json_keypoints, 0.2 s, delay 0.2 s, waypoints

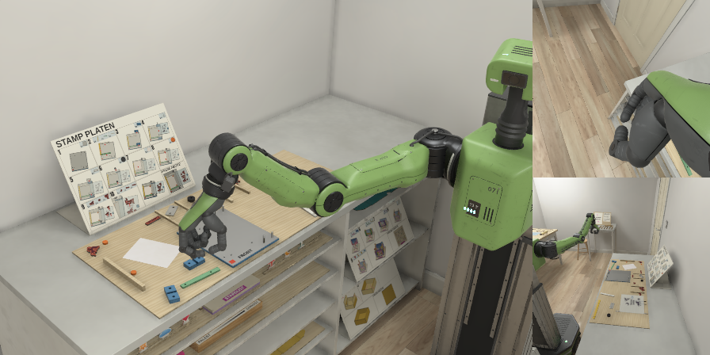R 696 -315 306, -4 37 -93, 63 -71 -31, 1, tips 18 35 104, 19 58 105, 6 43 74, -10 40 65. Base. Camera 1371 462 1067, -64 -59 -49, -68 73 2
{"arm": {"points": [700.8, -359.1, 417.3, 689.2, -307.4, 309.1, 702.4, -322.4, 302.6], "thumb": [17.9, 34.5, 103.9], "index": [19.0, 57.8, 105.2], "middle": [6.2, 43.4, 73.5], "ring": [-10.1, 40.1, 64.7]}, "base": [0.0, 0.0, 0.000]}

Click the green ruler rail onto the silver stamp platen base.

{"arm": {"points": [665.7, -426.0, 328.5, 658.8, -372.0, 220.5, 671.7, -397.2, 211.2], "thumb": [17.6, 29.8, 106.3], "index": [17.8, 64.6, 107.7], "middle": [6.2, 43.5, 74.8], "ring": [-10.1, 39.7, 65.7]}, "base": [0.0, 0.0, 0.001]}
